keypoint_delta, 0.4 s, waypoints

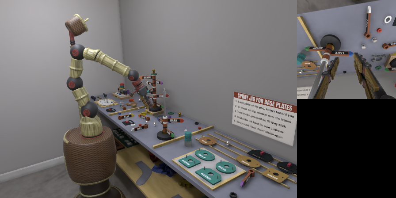R -14 537 1609, 38 91 19, -44 0 90, 46. Base. Camera 761, -1 28 96, 100 5 0

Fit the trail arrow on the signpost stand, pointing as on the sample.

R470511543494501556448500518 B500500500
